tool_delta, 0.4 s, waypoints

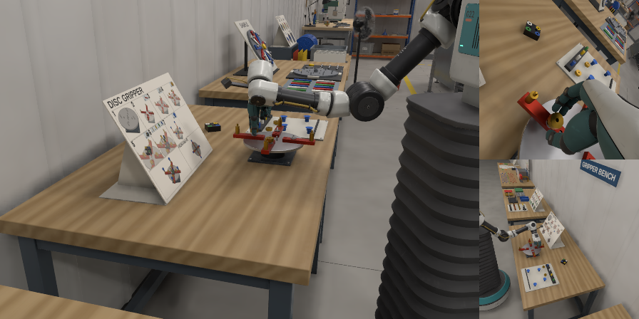R 52 415 1346, 0 100 0, 4 0 100, 30, tips 15 24 124, 24 68 125, 7 70 126, -10 41 60, -22 41 54. Base. Camera 1327, 0 36 93, 100 -1 0

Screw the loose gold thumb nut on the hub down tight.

R500501500499500394501t500500500i500501501m500500500r500498505l500499504 B500500500
